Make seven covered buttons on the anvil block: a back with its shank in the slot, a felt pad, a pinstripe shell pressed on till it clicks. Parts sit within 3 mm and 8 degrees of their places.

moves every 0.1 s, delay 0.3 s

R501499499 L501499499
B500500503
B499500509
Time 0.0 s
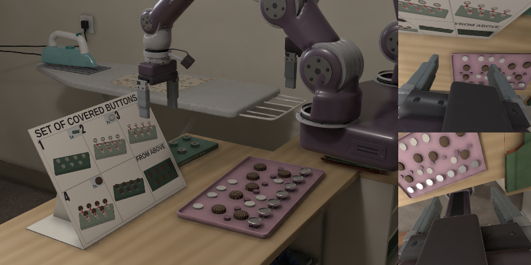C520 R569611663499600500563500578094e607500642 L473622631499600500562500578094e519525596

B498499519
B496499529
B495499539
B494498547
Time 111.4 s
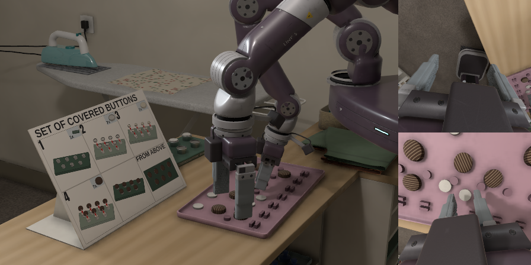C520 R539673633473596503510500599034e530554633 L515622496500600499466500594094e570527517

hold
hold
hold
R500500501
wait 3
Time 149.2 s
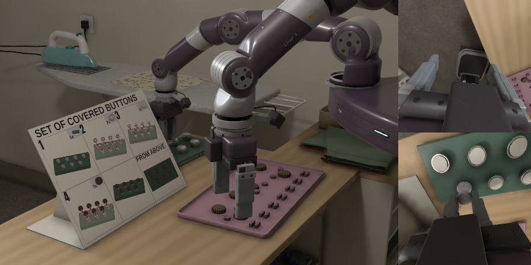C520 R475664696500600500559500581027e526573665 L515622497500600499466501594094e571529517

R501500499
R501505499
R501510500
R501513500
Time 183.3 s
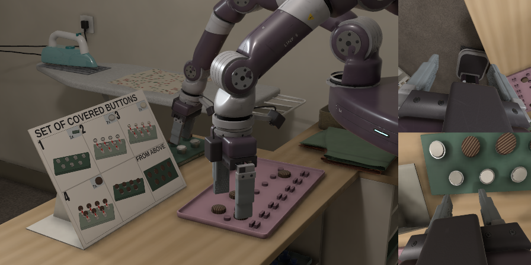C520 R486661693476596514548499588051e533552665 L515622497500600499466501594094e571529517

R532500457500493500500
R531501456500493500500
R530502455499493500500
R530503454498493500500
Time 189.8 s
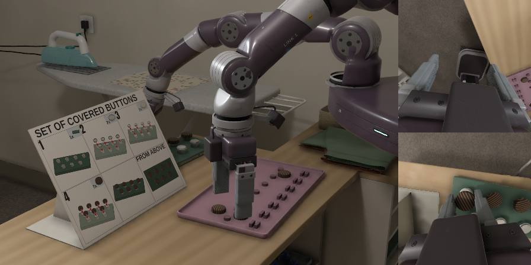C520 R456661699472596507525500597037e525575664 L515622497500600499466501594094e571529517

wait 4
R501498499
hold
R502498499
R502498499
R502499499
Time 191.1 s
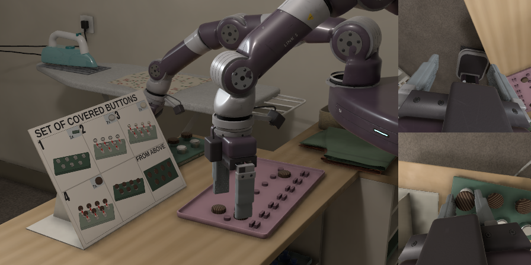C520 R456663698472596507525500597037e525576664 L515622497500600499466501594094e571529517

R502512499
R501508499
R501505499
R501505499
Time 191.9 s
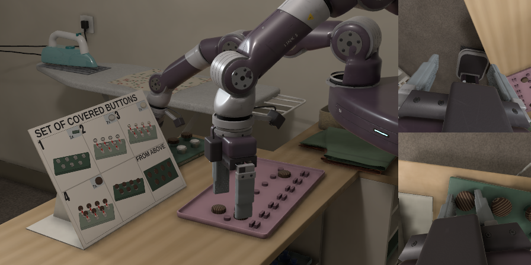C520 R456673698472596507525500597037e526587664 L515622497500600499466501594094e571529517

hold
hold
R502501499
R501503499
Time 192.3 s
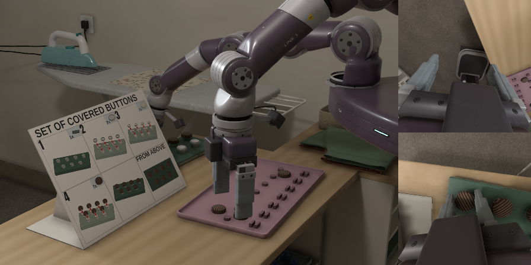C520 R456674698471596507525500597037e526588664 L515622497500600499466501594094e571529517

R501505499
R501506499
hold
hold
R502502499
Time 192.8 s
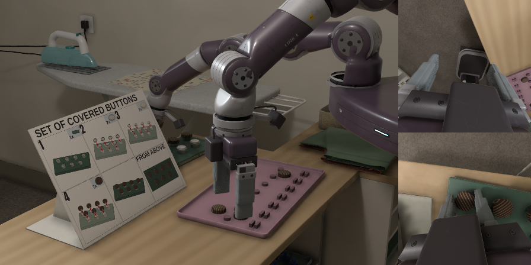C520 R456674698471596507525500597037e526590664 L516622496500600499466500594094e571529517

R502499499500500500514
R503499499
hold
hold
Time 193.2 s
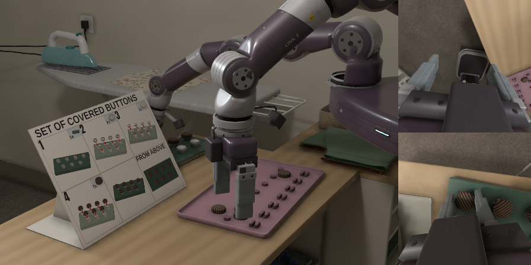C520 R456674698471596508525500597037e526590664 L516622496500600499466500594094e571529517

R502495499
R501487499
R503478499
R515475497500501499500
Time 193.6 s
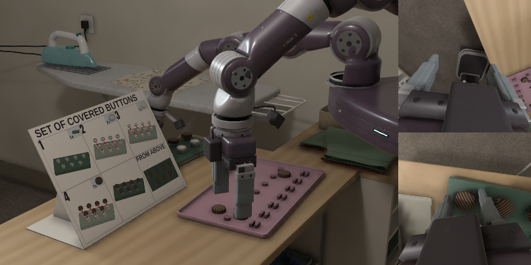C520 R456674698472596508525500597051e526588664 L515622497500600499466501594094e571529517

R531477493500502497500
R546481490501503496500
R555486488501504495500
R559491486500504494500
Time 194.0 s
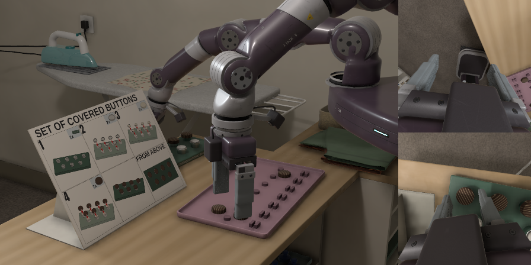C520 R458667698472596508526500597051e526576664 L515622497500600499466501594094e571529517

R560494486499504494500
R560496486499504494500
R560497486498504494500
R560498485497504495500
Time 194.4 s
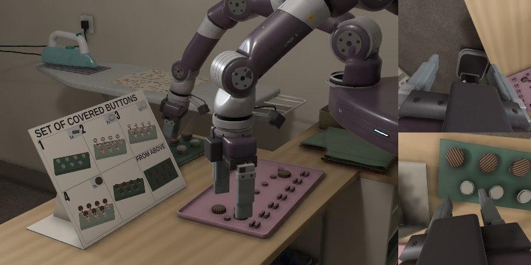C520 R479662693478597511531497595051e531555663 L516622497500600499466501594094e571529517

R560499485497504495500
R560500486497504495500
R560501486498504495500
R559503486498504495500
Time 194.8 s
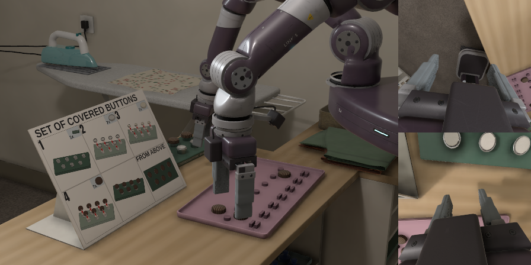C520 R503661687485598509536497593051e538543664 L515622497500600499466501594094e571529517

R559504486497504496500
R560505486497504496500
R559507486496504496500
R554510487496504496500
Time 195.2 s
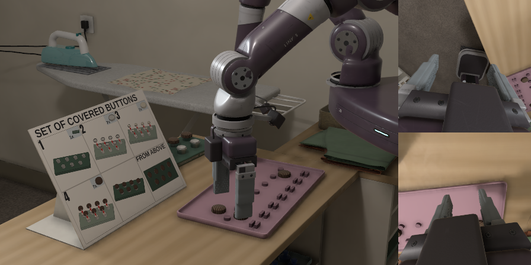C520 R528662680491599507541497591051e546538666 L515622497500600499466501594094e571529517

R547512488497504496500
R537515490498503496500
R525517493498503497500
R514515496
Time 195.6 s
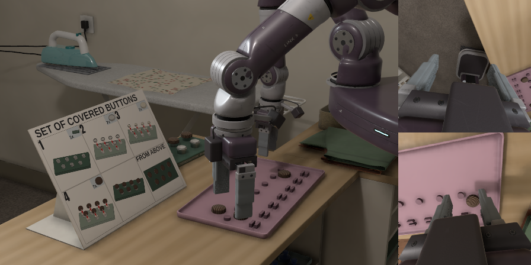C520 R551665675496600502546500589051e554539672 L516622497500600499466500594094e571529517

R506512498
R502508500
R501504500
R501501500
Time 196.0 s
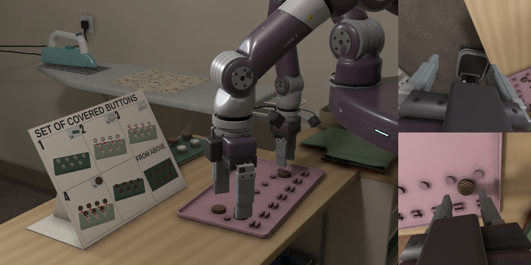C520 R562672672500600500550501587051e558546677 L515622497500600499466500594094e571529517

hold
hold
hold
hold
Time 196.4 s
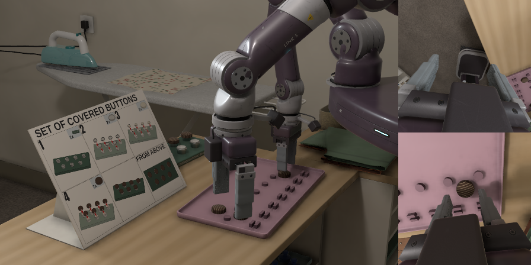C520 R562674672500600500550500587051e557549678 L515622497500600499466501594094e571529517

hold
Re489504512
R501500500e489503513 Le500501500
R501500499
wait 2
R502507500
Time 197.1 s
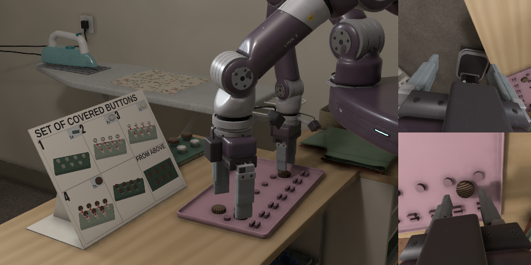C520 R562674672500600500550500587051e555550681 L515622496500600499466500594094e571529517

R503516500
R502516500
R501510500
R501504500
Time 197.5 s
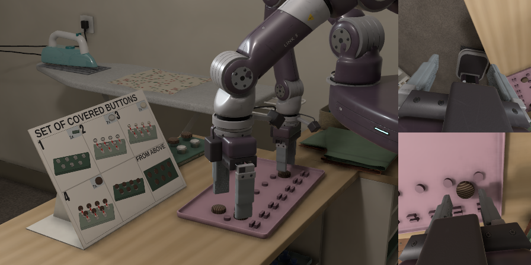C520 R562677672500600500550500587051e554554682 L516622496500600499466500594094e571529517

R501502500
hold
hold
R501499500500500500476
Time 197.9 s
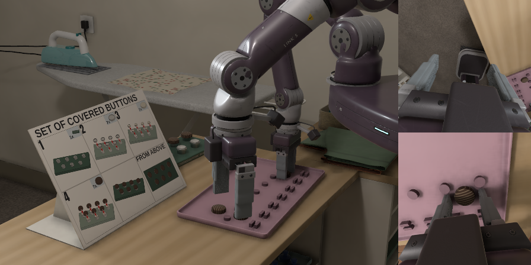C520 R563681672500600500550500587051e554557683 L515622497500600499466501594094e571529517

hold
hold
hold
R501497499
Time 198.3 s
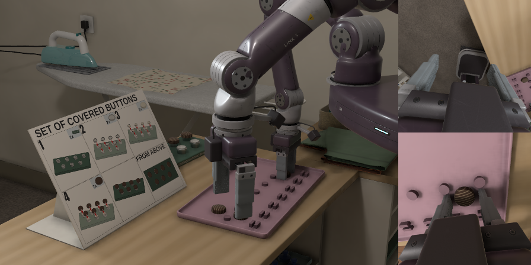C520 R563681672500600500550500587047e554557683 L515622497500600499466501594094e571529517

R501488499
R500478500
R496470504
R490465509500501500500
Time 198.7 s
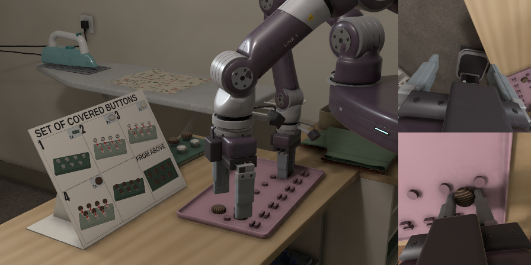C520 R562679672500600500550500587037e554555683 L515622497500600499466501594094e571529517

R479466517
R469469524500502500500
R462475529
R459480532500502500500
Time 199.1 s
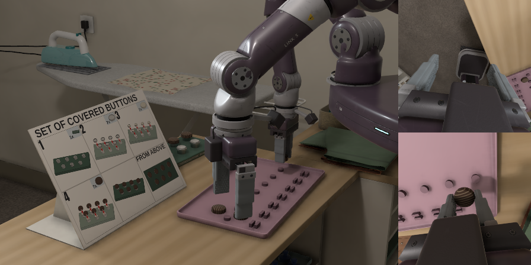C520 R559668675500600500550500586037e555544680 L515622497500600499466501594094e571529517

R458486533
R458489532501502501500
R458491532501502501500
R457493532
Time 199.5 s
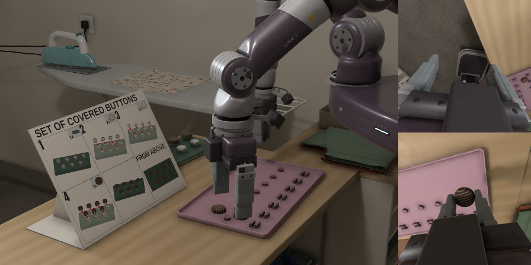C520 R543658687500600500553500585037e553534675 L515622497500600499466501594094e571529517

R457496533501501501500
R457498533501502501500
R457500533501502501500
R458501532501502501500
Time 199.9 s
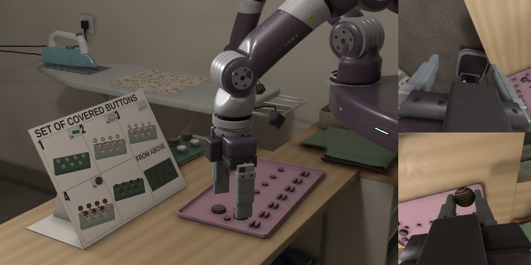C520 R525655701500600500554500584037e548537676 L515622497500600499466501594094e571529517

R462504529501502501500
R466507526501502502500
R473511520
R482513514501501501500
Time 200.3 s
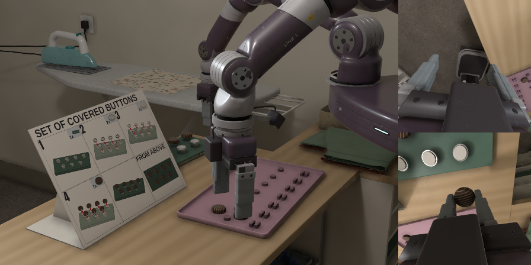C520 R507655715500600500557500582037e542548679 L515622497500600499466501594094e571529517

R491513507
R498512502
R501508500
R502504499
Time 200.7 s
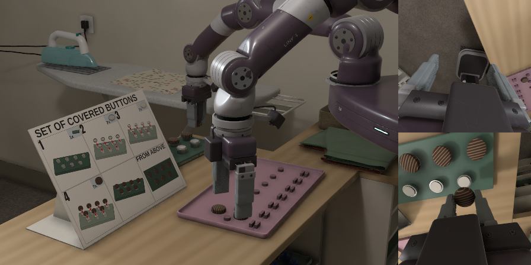C520 R497660723500600500558500581037e538565682 L515622497500600499466501594094e572529517

hold
hold
R501499500
hold
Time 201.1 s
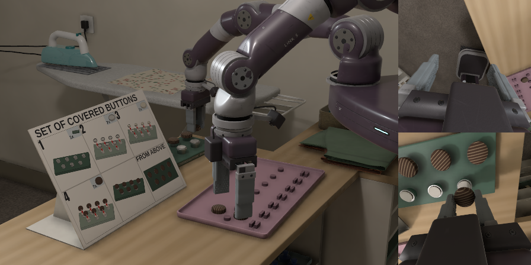C520 R496663724499600501558500581037e538569682 L515622497500600499466501594094e571529517

hold
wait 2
R502498499
hold
hold
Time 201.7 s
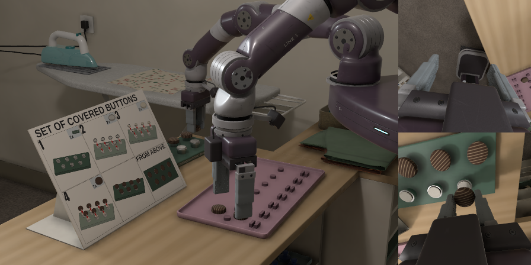C520 R496663724499600501558500581037e538570682 L515622497500600499466501594094e571529517

hold
R501506499
R501513499
R501517499
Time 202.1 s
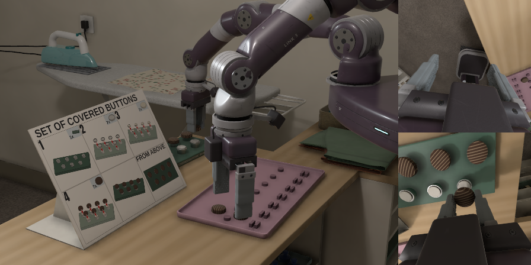C520 R496663724499600501558500581037e538569682 L515622497500600499466501594094e571529517

R501516499
R502513499
R502509499
R502506499
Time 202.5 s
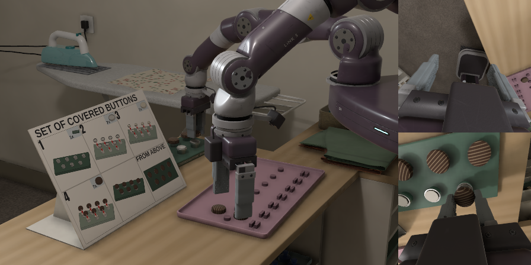C520 R496669724499600501558500581037e538574682 L515622497500600499466501594094e571529517

R501504499
R501503500
R501503500
hold
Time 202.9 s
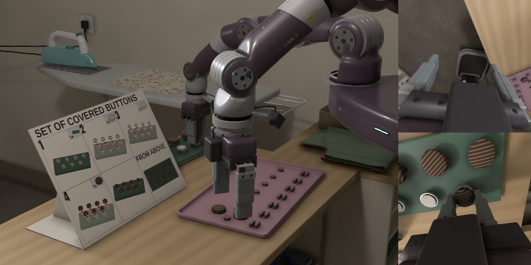C520 R496673724499600501558500581037e538579682 L515622497500600499466501594094e571529517

hold
hold
hold
R501501499
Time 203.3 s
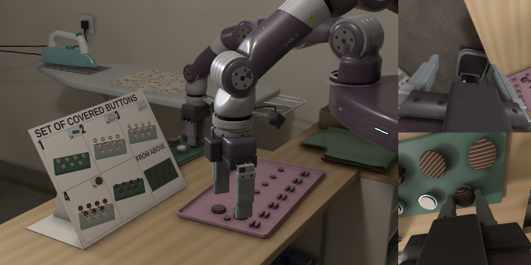C520 R496674724499600501558500581037e538581682 L515622497500600499466501594094e571529517

R501503499
R502505499
R502506499
R502506499
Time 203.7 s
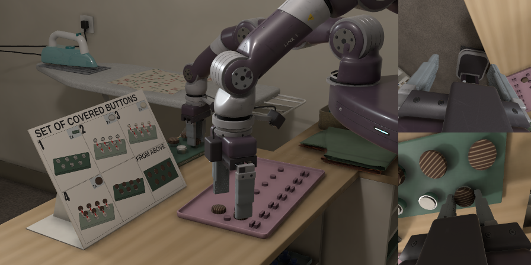C520 R496674724499600501558500581037e538581682 L515622497500600499466501594094e571529517

R502506499500500500500
hold
hold
R502502499
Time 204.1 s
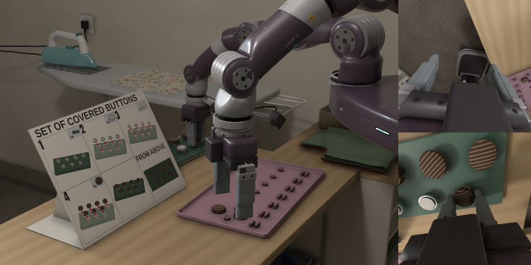C520 R496675724498600501558500581037e538582682 L516622496500600500466500594094e571529517

R502499499500500499514
hold
hold
hold
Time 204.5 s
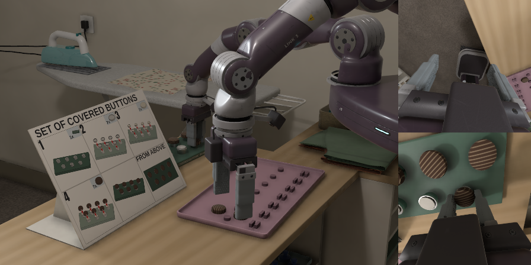C520 R496675724498600501558500581038e538581682 L515622496500600499466501594094e571529517

R501495499
R501487499
R501479498
R505476487
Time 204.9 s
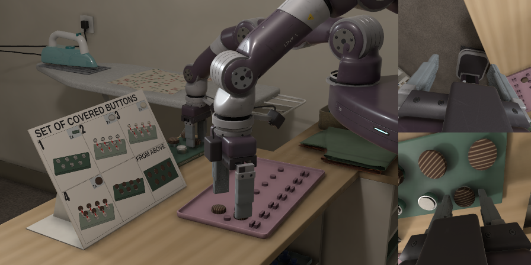C520 R496675724499600501558500581051e538581682 L515622497500600499466501594094e571529517

R510478474
R514482460
R516486452
R517490448
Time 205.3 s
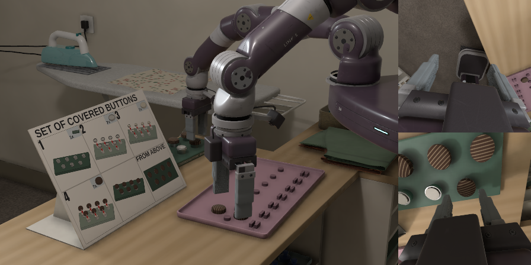C520 R498666718499600501558500581051e537566680 L515622497500600499466501594094e571529517

R516492447
R515494446
R514496446
R513497446
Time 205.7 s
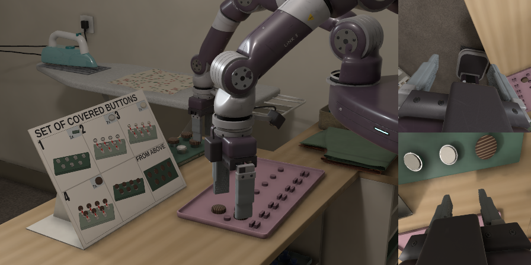C520 R503662700499600502558499581051e537553674 L515622496500600499466501594094e571529517

R512498446498500499500
R511499446
R510500445
R509500445
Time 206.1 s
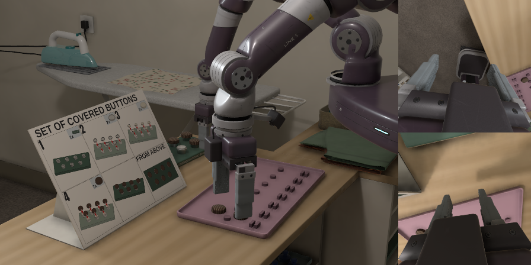C520 R508661678499600502558499581051e535543663 L515622497500600499466501594094e571529517

R508501445
R507503445
R506504445
R505505445
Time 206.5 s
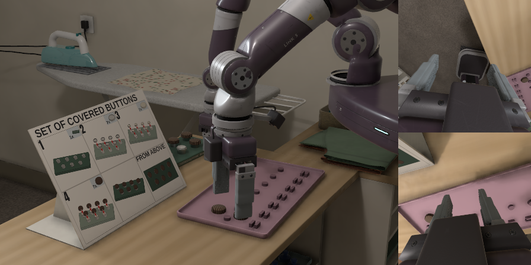C520 R511662655499600501559500581051e532539649 L515622497500600499466501594094e571529517

R503507446
R503509451
R502511457
R502514467
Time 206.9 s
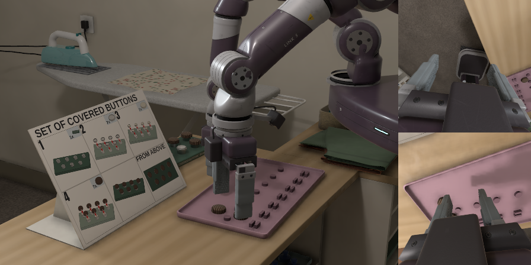C520 R512664632500600501558500581051e529539632 L515622496500600499466501594094e571529517

R501516477
R501515488
R500512495
R500508499500501500500
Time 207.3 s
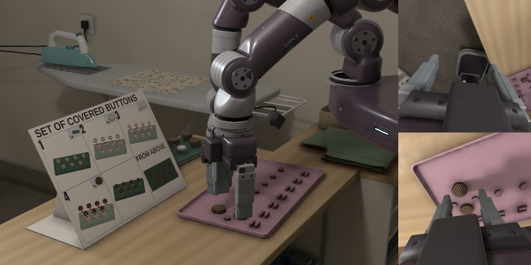C520 R513669616500600500558500581051e528544618 L515622496500600499466501594094e572529517

R501504500
R501501500
hold
hold
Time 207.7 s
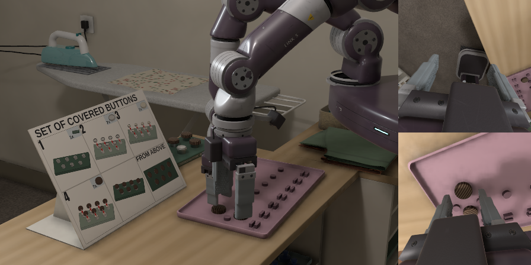C520 R512674614500600500559500581051e526549615 L515622496500600499466501594094e572529517

hold
hold
R501500501
R500500501
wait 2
R501499501
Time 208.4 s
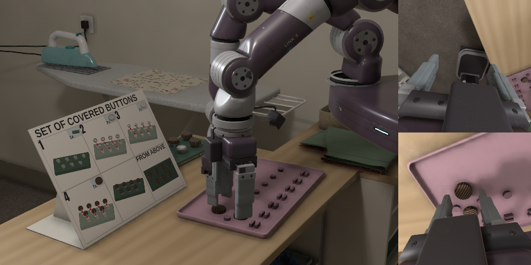C520 R512674614500600500559500581051e526550615 L515622496500600499466500594094e572529517

hold
R501504500
R500512498
R499515498
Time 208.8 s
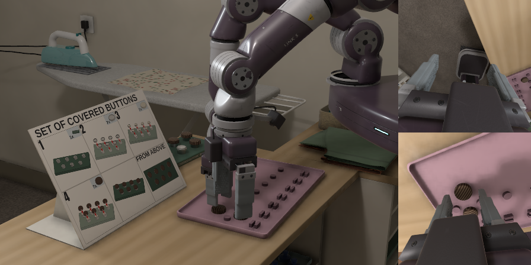C520 R512674614500600500559500581051e526550615 L515622496500600499466500594094e572529517

R500512499
R501507500
R501504500
hold
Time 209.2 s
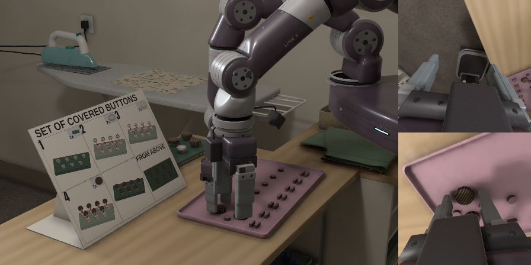C520 R511679614500600500559500581051e525554615 L515622496500600499466500594094e572529517

hold
R501499500500500500476
hold
hold
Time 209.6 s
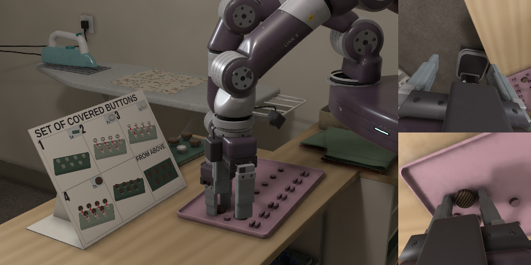C520 R511681614500600500559500581051e524556615 L515622496500600499466500594094e572529517

hold
R501497501
R501489501
R501478501
R501469507
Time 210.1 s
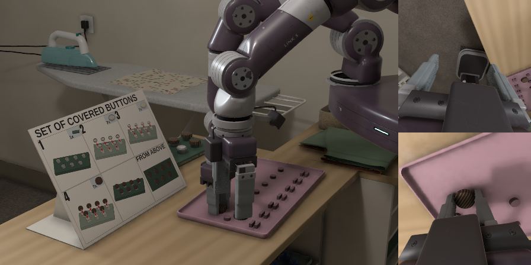C520 R511681614500600500559500581037e524556615 L515622496500600499466500594094e572529517

R501465517
R501466532
R501470545
R500476553
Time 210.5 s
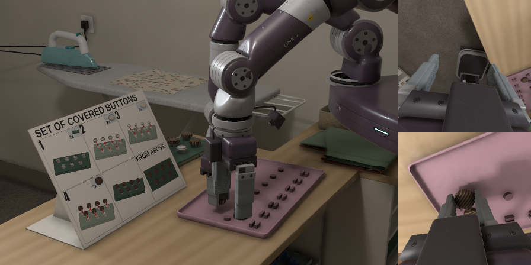C520 R512673615500600500559500581037e526549616 L515622496500600500466500594094e572529517

R499481556
R496485557
R494488558
R490490558
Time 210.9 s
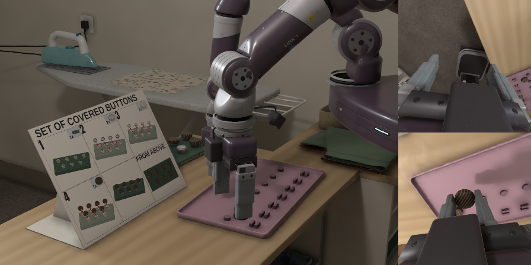C520 R512661632500600500559501581037e530537630 L516622496500600500466500594094e572529517

R488493558
R485495557
R483496556
R480498555
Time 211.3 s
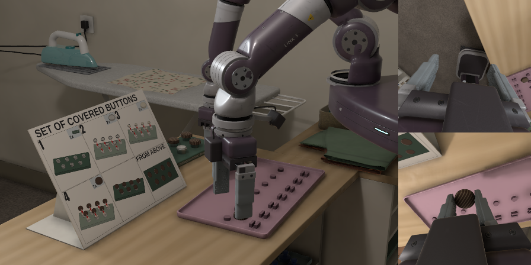C520 R510655656500600499559501581037e534534647 L515622496500600499466500594094e571529517

R477500554
R474502553
R473504551
R474506546
